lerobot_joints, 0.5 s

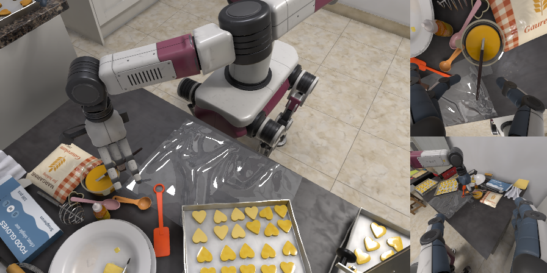R joints 142 107 68 132 -68 -45 75, 508 -319 320, 64 62 -45, 65 -75 -12, 126, tips 0 -75 145, 23 74 147, 0 74 147, -23 74 147. L joints 106 -5 76 41 96 81 -72, 718 0 99, 4 6 -100, -46 -88 -7, 65, tips 0 42 141, 23 -102 129, 0 -41 143, -23 -103 129. Torso joints 124. Camera 936 420 755, -48 -34 -81, -58 82 0
{"right_j1.pos": 141.8, "right_j2.pos": 106.6, "right_j3.pos": 68.0, "right_j4.pos": 132.2, "right_j5.pos": -67.9, "right_j6.pos": -44.6, "right_j7.pos": 74.9, "right_grip.pos": 100, "right_thumb_x.pos": 0.0, "right_thumb_y.pos": -75.3, "right_thumb_z.pos": 145.1, "right_index_x.pos": 23.0, "right_index_y.pos": 73.6, "right_index_z.pos": 146.7, "right_middle_x.pos": 0.0, "right_middle_y.pos": 73.6, "right_middle_z.pos": 146.7, "right_ring_x.pos": -23.0, "right_ring_y.pos": 73.6, "right_ring_z.pos": 146.7, "left_j1.pos": 106.0, "left_j2.pos": -4.5, "left_j3.pos": 75.9, "left_j4.pos": 41.0, "left_j5.pos": 95.9, "left_j6.pos": 80.9, "left_j7.pos": -72.2, "left_grip.pos": 52, "left_thumb_x.pos": 0.0, "left_thumb_y.pos": 42.2, "left_thumb_z.pos": 140.9, "left_index_x.pos": 23.0, "left_index_y.pos": -102.3, "left_index_z.pos": 129.0, "left_middle_x.pos": 0.0, "left_middle_y.pos": -41.0, "left_middle_z.pos": 142.6, "left_ring_x.pos": -23.0, "left_ring_y.pos": -102.5, "left_ring_z.pos": 129.0, "t1.pos": 124.4}

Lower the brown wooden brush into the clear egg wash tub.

{"right_j1.pos": 141.7, "right_j2.pos": 106.6, "right_j3.pos": 68.0, "right_j4.pos": 132.2, "right_j5.pos": -67.9, "right_j6.pos": -44.6, "right_j7.pos": 74.9, "right_grip.pos": 100, "right_thumb_x.pos": 0.0, "right_thumb_y.pos": -75.3, "right_thumb_z.pos": 145.1, "right_index_x.pos": 23.0, "right_index_y.pos": 73.6, "right_index_z.pos": 146.8, "right_middle_x.pos": 0.0, "right_middle_y.pos": 73.6, "right_middle_z.pos": 146.8, "right_ring_x.pos": -23.0, "right_ring_y.pos": 73.6, "right_ring_z.pos": 146.8, "left_j1.pos": 117.7, "left_j2.pos": 17.8, "left_j3.pos": 75.1, "left_j4.pos": 89.8, "left_j5.pos": 85.1, "left_j6.pos": 69.7, "left_j7.pos": -43.2, "left_grip.pos": 52, "left_thumb_x.pos": 0.0, "left_thumb_y.pos": 42.7, "left_thumb_z.pos": 141.1, "left_index_x.pos": 23.0, "left_index_y.pos": -102.4, "left_index_z.pos": 128.9, "left_middle_x.pos": 0.0, "left_middle_y.pos": -40.9, "left_middle_z.pos": 142.7, "left_ring_x.pos": -23.0, "left_ring_y.pos": -102.7, "left_ring_z.pos": 128.7, "t1.pos": 124.4}
